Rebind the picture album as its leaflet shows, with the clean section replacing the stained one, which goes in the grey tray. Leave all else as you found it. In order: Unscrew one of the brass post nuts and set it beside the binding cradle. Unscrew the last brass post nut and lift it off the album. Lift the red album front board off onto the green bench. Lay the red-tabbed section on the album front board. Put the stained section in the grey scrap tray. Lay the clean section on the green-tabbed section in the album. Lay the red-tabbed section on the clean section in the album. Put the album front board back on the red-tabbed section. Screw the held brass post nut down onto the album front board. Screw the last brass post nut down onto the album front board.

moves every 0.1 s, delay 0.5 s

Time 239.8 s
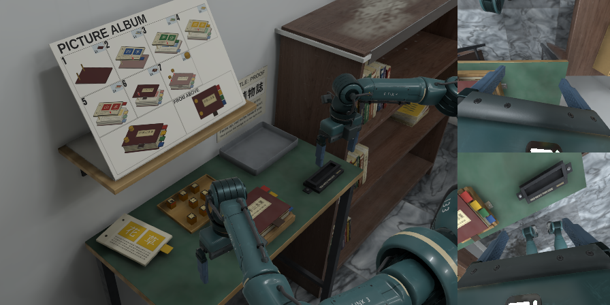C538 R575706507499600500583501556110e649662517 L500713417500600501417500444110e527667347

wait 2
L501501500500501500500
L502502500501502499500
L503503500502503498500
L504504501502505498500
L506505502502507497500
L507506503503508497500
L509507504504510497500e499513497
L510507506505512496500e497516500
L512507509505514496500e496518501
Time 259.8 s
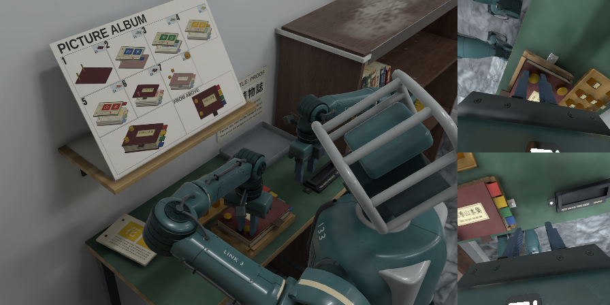C538 R554717500500600500568500573046e619677535 L513728460500600500407500537021e474659397

L500499500500445500500e510484500
L500499500500445500500
L500499500500445501500
L500499500500446501500e514482502
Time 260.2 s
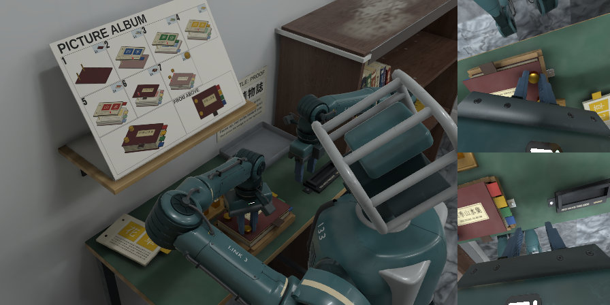C538 R553717500500600500568500573046e619677535 L513728460501600500409501458021e477653397

L500499500500450500500
L499499500500468500500
L499499500500488500500
hold
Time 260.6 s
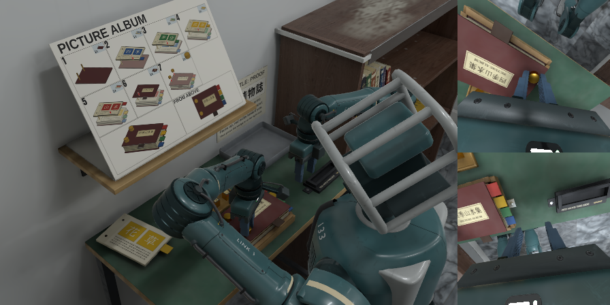C538 R554717500500600500568500573046e619677535 L513728460501600501470501405021e481646397

hold
L500499500500505500511
L500499500500513500500
L500500500500529500500e494508500
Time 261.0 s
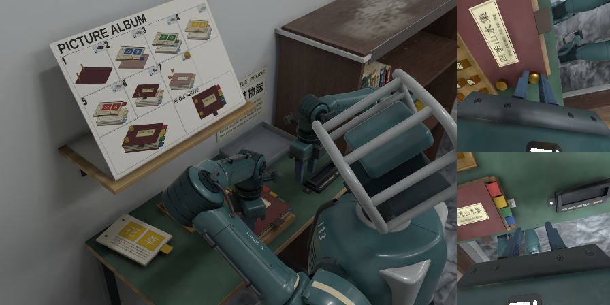C538 R554717500500600500568500573046e619677535 L513728460500600501535500406021e486641397

L500501500500545500500
L500500500500553500500e488515499
L500500500500554500500
L501500500500555500500
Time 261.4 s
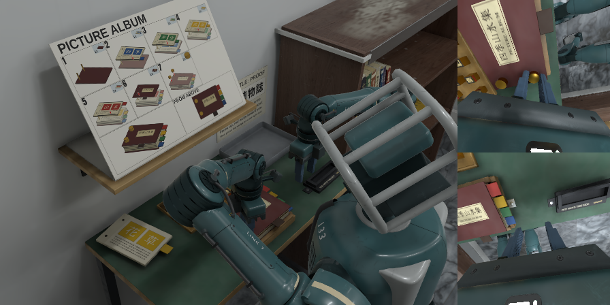C538 R554717500500600500568500573046e619677535 L513728460500600501535501406022e485641397

L500501500500555500500e491515500
L500501500500554500500
L501500500499554500500
L500500500499555500500e494513501
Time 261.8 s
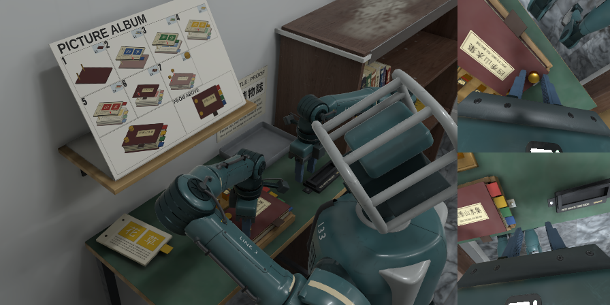C538 R553717500500600500568500573046e619677535 L513727460500600501477501403032e481646397

L500500500500555500500
L501500500500555499500e495511500
L500500500500554500500
L500500500500554500500
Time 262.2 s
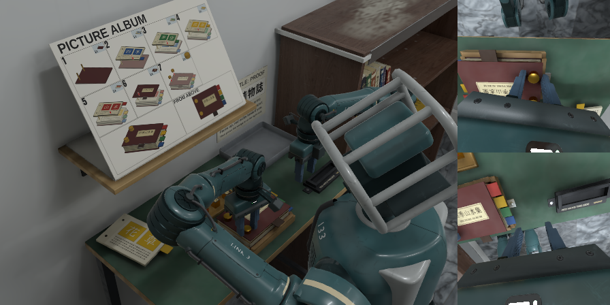C538 R554717500500600500568500573046e619677535 L513728460500600501413501450032e477653396

L500500500500554500500e496512501
L500500500500555500500
L500500500500554500500e498508501
L500501500500554500500
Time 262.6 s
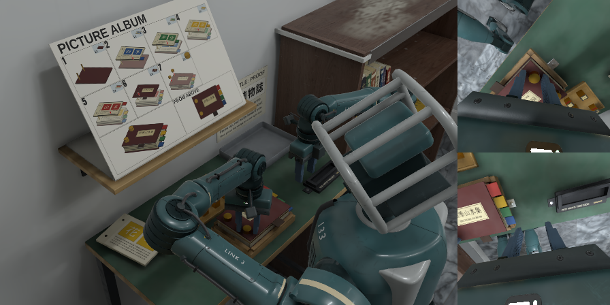C538 R554717500500600500568500573046e619677535 L513728460500600500405501530032e475658397

L501500500500555500500
L500500500499555500500e498508501
L500500500500555500500
L500500500500555499500
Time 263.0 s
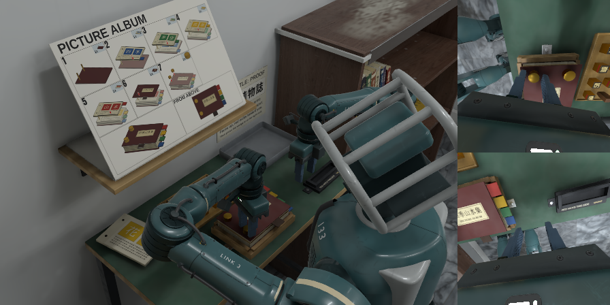C538 R554717500500600500568500573046e619677535 L513727460500600500456500590032e473664397

L500500500500554499500e498508500
L500500501500554500500
L500500500500554500500e499504500
L501501500500555500500
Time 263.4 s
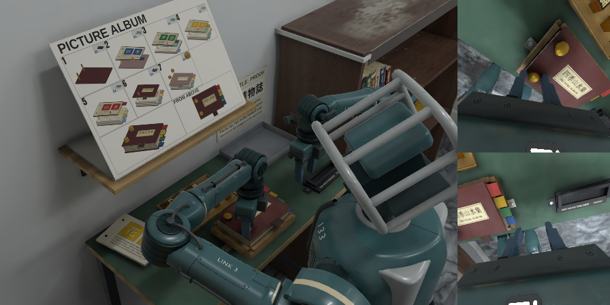C538 R553717500500600500568500573046e619677535 L513727460499600500535500594032e472668398

L500500500500551500500
L500500500500533500500
hold
L500500500500502500500
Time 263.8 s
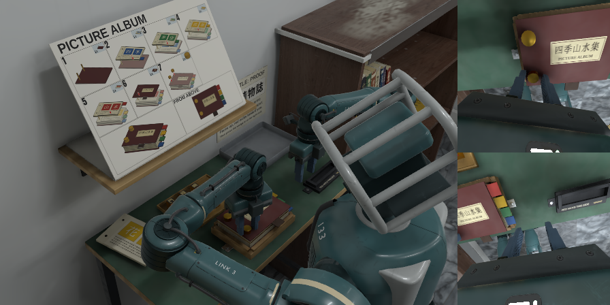C538 R553717500500600500568500573046e619677535 L513727460500600500592500539032e471671398

hold
hold
L500500500500495500468
L500500500500487500500
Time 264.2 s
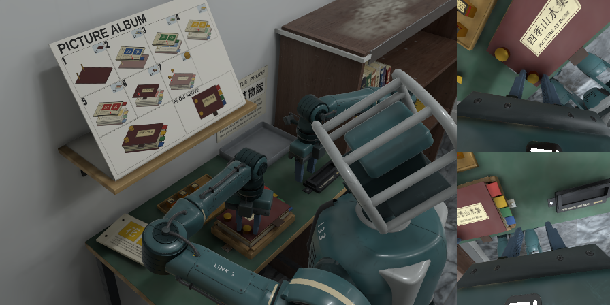C538 R554717500500600500568500573046e619677535 L513728460499600500596501472032e470674398

L500500500500470500500e501495500
L501500500500454500500
L501500500500447500500e502491500
L501500500500446500500
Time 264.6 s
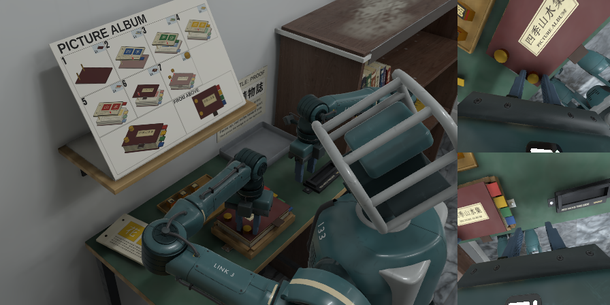C538 R554717500500600500568500573046e619677535 L513728460499600500596501471032e470674398

L500500500500445500500
L500500500500445500500e502492500
L501500500500445501500
L501500500500445501500e503489500
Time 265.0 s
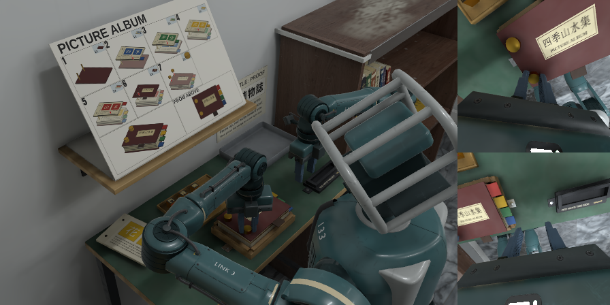C538 R553717500500600500568500573046e619677535 L513727460499600500598501522021e471672398

L501500500500446500500
L501500500500446500500
L501500501500446500500e504488500
L501500501500445500500
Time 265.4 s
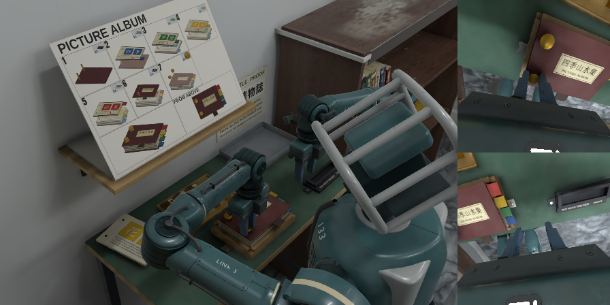C538 R553717500500600500568500573046e619677535 L513727460500600500551500586021e471669398

L501500501500445500500
L500500501500445500500e504489500
L500500501500445501500
L500500501500445501500
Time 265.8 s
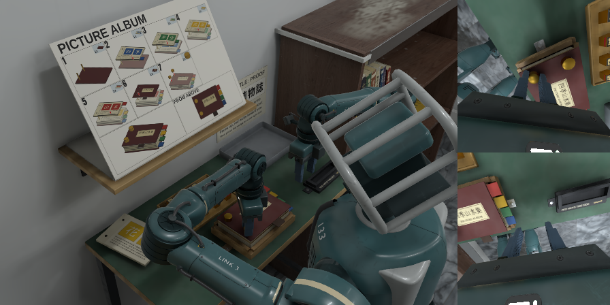C538 R553717500500600500568500573046e619677535 L513727460500600500473500596021e472665397

L500500501500445500500e506487499
L500500501501445500500
L500500501500445501500
L499500501500445501500e508485501
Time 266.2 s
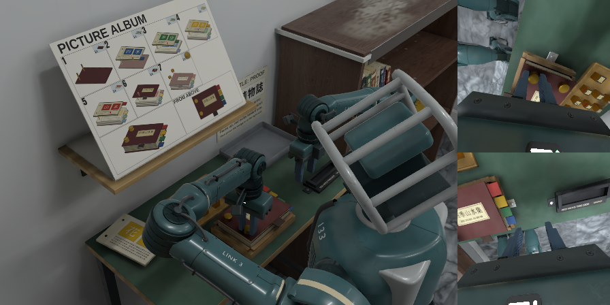C538 R553717500500600500568500573046e619677535 L513727460500600499411501546021e474660397

L499499501500445501500
L499499501500446501500
L500499500500445501500e511483500
L500499500500446501500
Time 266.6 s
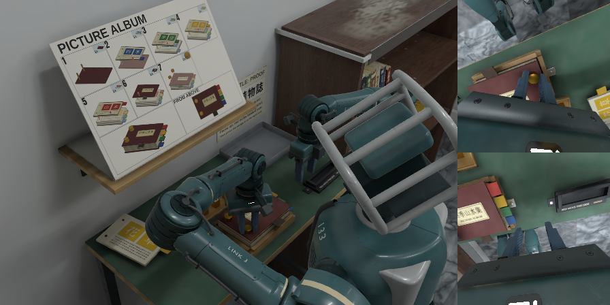C538 R554717500500600500568500573046e619677535 L513727460501600500406501467021e476655397

L499499500500445501500e514481501
L499499500500449500500
L499499500500468500500
L499499500500488501500
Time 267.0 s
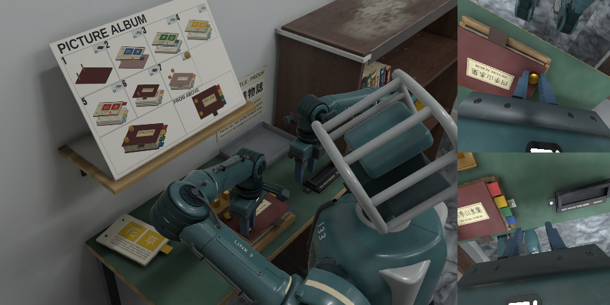C538 R553717500500600500568500573046e619677535 L513727460501600500460501409021e479649397

hold
L500499500500500500500
L500499500500501500511
L500499500500505500500
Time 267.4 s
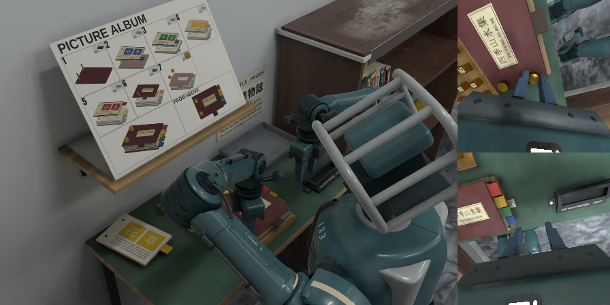C538 R554717500500600500568500573046e619677535 L513727460501600501533500406021e485642397

L500500500500513500500
L500501500500530500500e494508499
L500501500500546500500
L500500499500552500500
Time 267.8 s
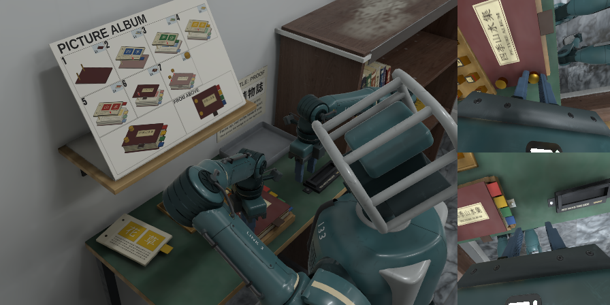C538 R554717500500600500568500573046e619677535 L513727460500600500538500407022e486641397

L500500499500554500500e488516499
L501500500499555500500
L501501500499555500500e492514501
L500501500500555499500
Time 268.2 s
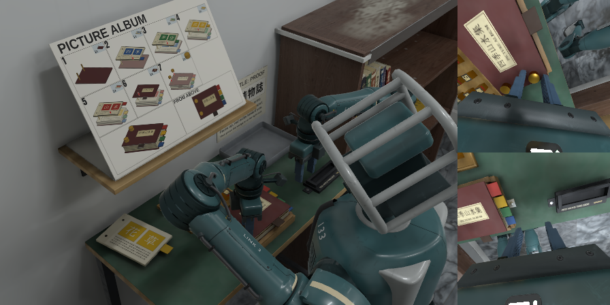C538 R554717500500600500568500573046e619677535 L513727460500600501506501400032e484643397

L500500500500554499500e493514500
L500500500500554500500
L500500500500555500500e495512501
L500500500500554500500
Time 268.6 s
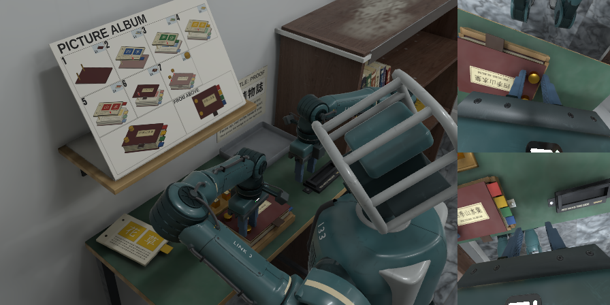C538 R554717500500600500568500573046e619677535 L513727460500600500432500427032e479650397

L500500500500554500500
L500501500500555500500e496511501
L500501500500554500500
L500500500500555500500
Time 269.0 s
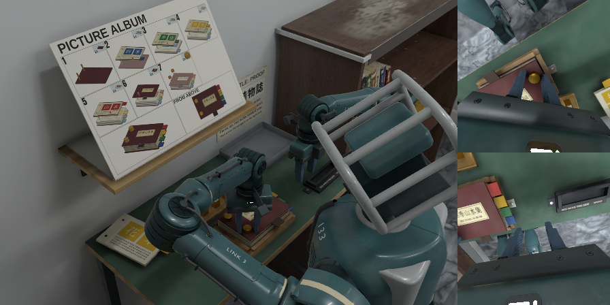C538 R554717500500600500568500573046e619677535 L513727460500600500400500500032e476656397

L500500500500555500500e497509501
L500500500500555500500
L501500500499554500500
L500501500499555500500e498509501
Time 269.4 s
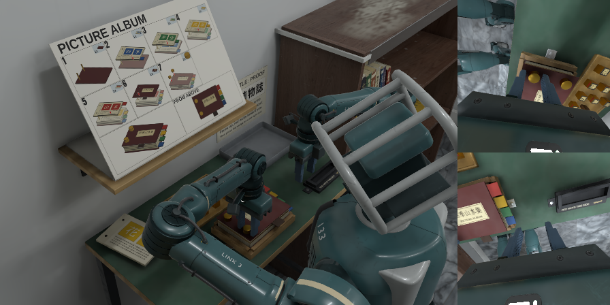C538 R553717500500600500568500573046e619677535 L513727460500600500431500572032e473662397

L500500500500554499500
L500500500500555499500e498506499
L500500500500554500500
L500500500500555500500
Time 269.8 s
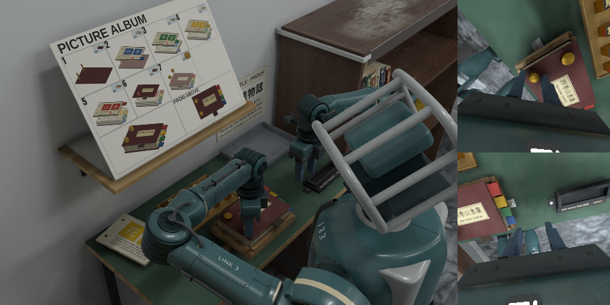C538 R554717500500600500568500573046e619677535 L513727460500600500505500600032e472666397

L500500500500554500500e499507501
L500500500500554499500
L500500500500551499500
L500501501500533500500
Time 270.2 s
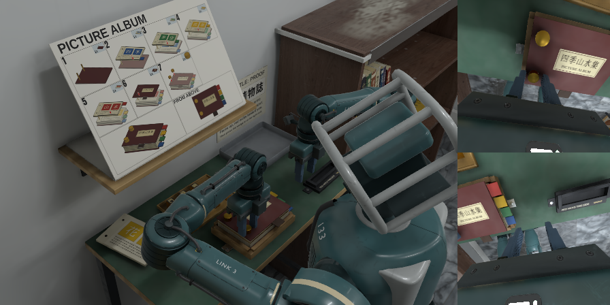C538 R554717500500600500568500573046e619677535 L513727460500600500576500564032e471670398

hold
L500500500500502500500
hold
hold
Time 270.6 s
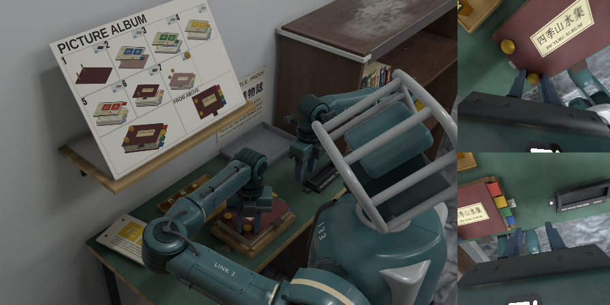C538 R554717500500600500568500573046e619677535 L513727460500600500599500490032e471673398

L500500500500495500468e500496499
L500500500500487500500e501495500
L500500500500470500500
L501500500500455500500
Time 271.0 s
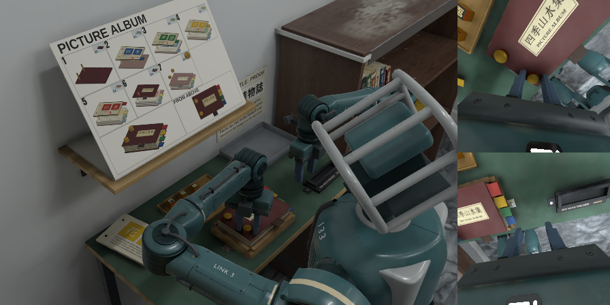C538 R554717500500600500568500573046e619677535 L513728460500600500596500470032e470675398

L501500500500447500500e501492499
L501500500500445500500
L500500500500445501500
L500500500500446501500e502491500
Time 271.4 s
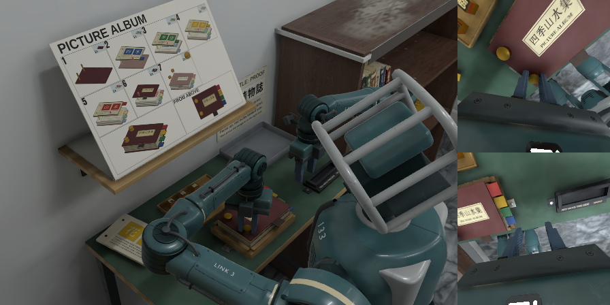C538 R554717500500600500568500573046e619677535 L513728460500600500599500484022e471674398

L500500500500445501500
L500500500500446501500e503490500
L500500500500445500500
L500500500500445500500e503490500
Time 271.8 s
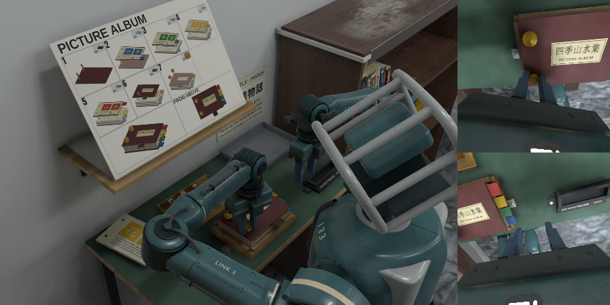C538 R553717500500600500568500573046e619677535 L513728460500600500581500559021e471671398

L500500500500445500500
L500500500500446500500
L500500501500445500500e504488499
L500500501500445501500
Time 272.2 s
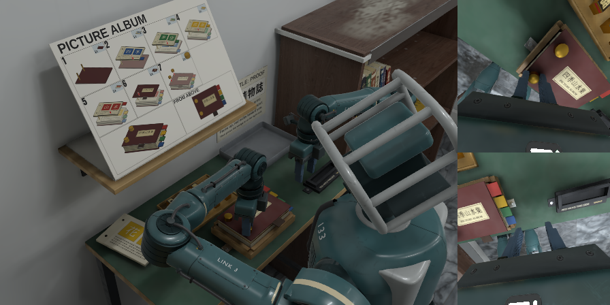C538 R554717500500600500568500573046e619677535 L513727460500600500513500599021e472667398

L500500501500445501500
L500500501500445500500e505488500
L500500501500445500500
L500500501500445500500
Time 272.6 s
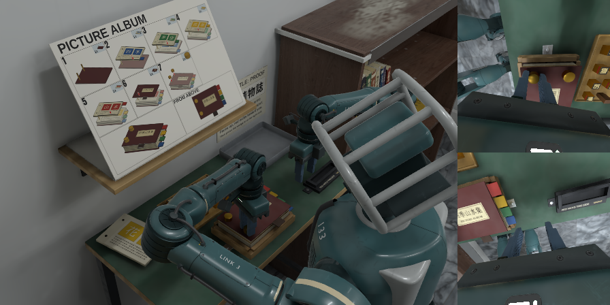C538 R553717500500600500568500573046e619677535 L513727460500600500437500578021e473664397

L500499501500445500500e507485499
L500499501500446501500
L499499501500445501500
L500499500500446501500e509484500
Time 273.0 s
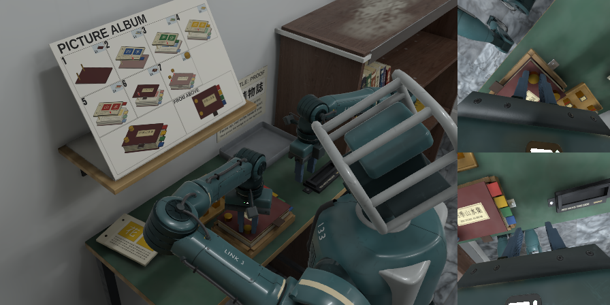C538 R554717500500600500568500573046e619677535 L513727460500600500400500507021e475658397

L500499500500446501500
L500499500500446501500e511483500
L499499500500445500500
L499499500500449501500e513483501
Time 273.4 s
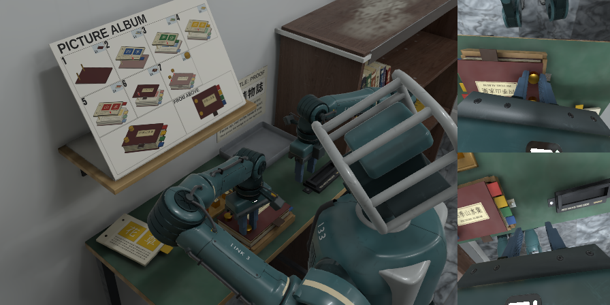C538 R554717500500600500568500573046e619677535 L513727460501600500427500432021e478652397

L499499500500467501500
hold
hold
hold
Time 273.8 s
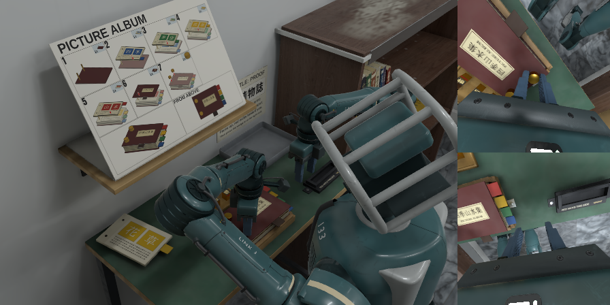C538 R553717500500600500568500573046e619677535 L513727460501600500499500400021e482646397

L500499500500505500511
L500499500500513500500
L500499500500529500500
L500500499500545500500e490513499
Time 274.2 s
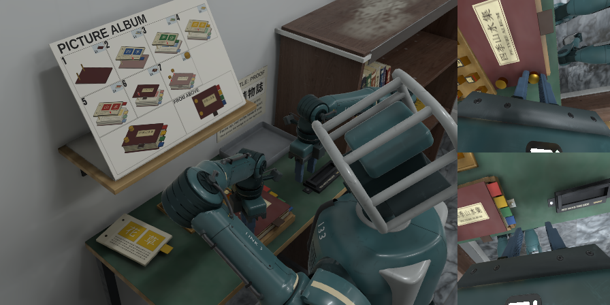C538 R554717500500600500568500573046e619677535 L513727460500600500537500407021e485642397

L500501499500553500500
L500501500500555500500e490515500
L500500500500554500500
L500500500500554500500
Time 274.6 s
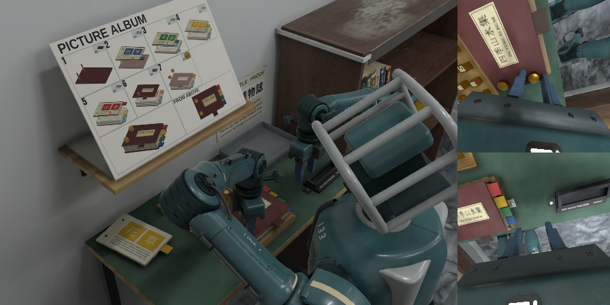C538 R554717500500600500568500573046e619677535 L513727460500600500523500403032e484642397

L501501499499555500500e492515500
L500500500499554500500
L500500500500554499500e494512500
L500500500500555499500
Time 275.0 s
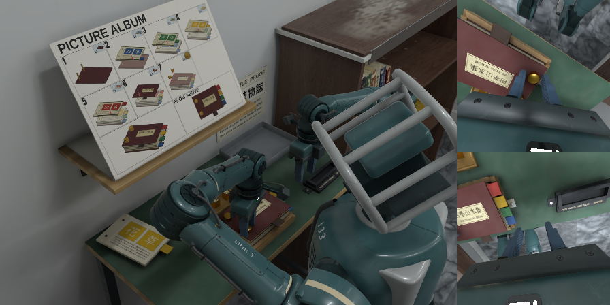C538 R553717500500600500568500573046e619677535 L513727460500600500448501414032e480649397

L500500499500555500500
L500500500500555500500e496511501
L500500500500555500500
L500500500500555500500
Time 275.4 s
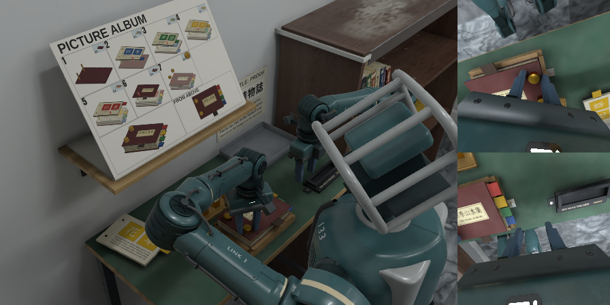C538 R554717500500600500568500573046e619677535 L513727460500600500402500478032e476655397

L500500500500554500500e497509500
L500501500500555500500
L501500500500555500500
L500500499500554500500e498508501
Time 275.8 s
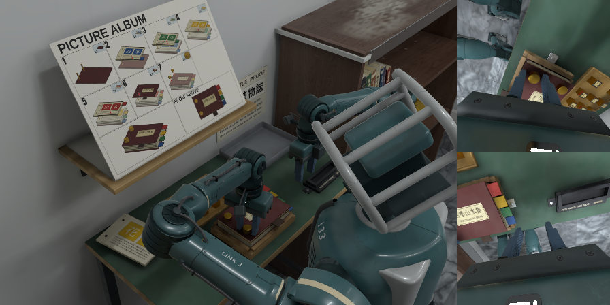C538 R553717500500600500568500573046e619677535 L513727460500600500418500557032e474661397

L500500500500555500500
L500500500500554500500
L500500500500554499500e499508501
L500500500500555500500
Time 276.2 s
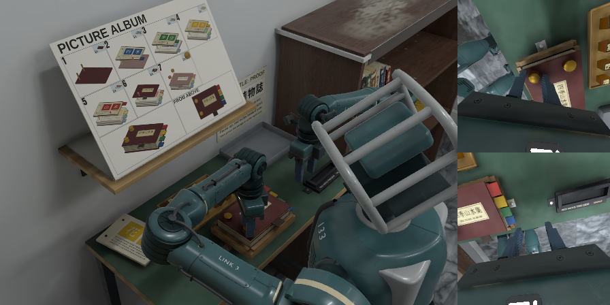C538 R554717500500600500568500573046e619677535 L513727460500600500485500599032e472665397

L500500500500554500500
L500500500500555500500e499505500
L499500500500555500500
L500500500500551500500
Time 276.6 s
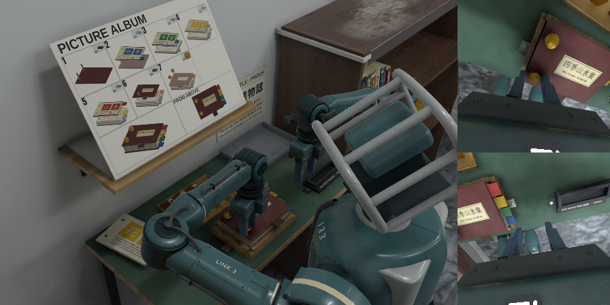C538 R554717500500600500568500573046e619676535 L513727459500600500562500579032e471670397

L500500500500531500500
L500500500500511500500
hold
hold
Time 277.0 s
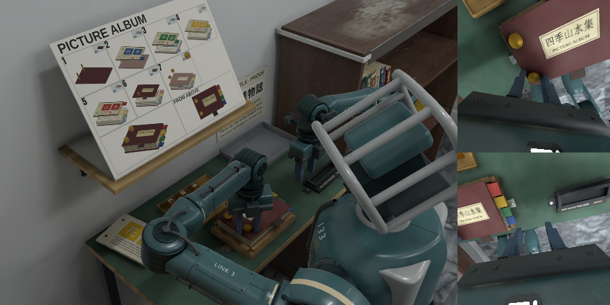C538 R553717500500600500568500573046e619677535 L513727459499600500600501509032e471673398

L500500500500495500468
L500500500500487500500
L500500500500471500500e501494500
L500500500500455500500
